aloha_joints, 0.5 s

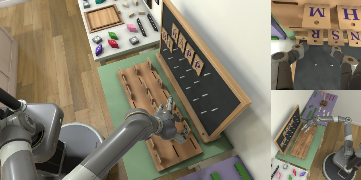R joints 59 74 96 102 -109 65 -79, 763 18 111, 61 24 -75, -36 93 0, 38, tips 0 -31 176, 30 125 157, 0 29 178, -30 125 157. Torso joints 549. Base. Camera 630 -249 851, -7 53 -85, 100 0 -8
[1.023, 1.285, 1.683, 1.773, -1.895, 1.130, -1.383, 0.25, 0.000, -0.031, 0.176, 0.030, 0.125, 0.157, 0.000, 0.029, 0.178, -0.030, 0.125, 0.157, 0.549, 0.000, 0.000, 0.000]

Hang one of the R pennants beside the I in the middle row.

[1.004, 1.293, 1.658, 1.763, -1.909, 1.117, -1.368, 0.25, 0.000, -0.032, 0.176, 0.030, 0.125, 0.157, 0.000, 0.029, 0.178, -0.030, 0.125, 0.157, 0.549, 0.000, 0.000, 0.000]
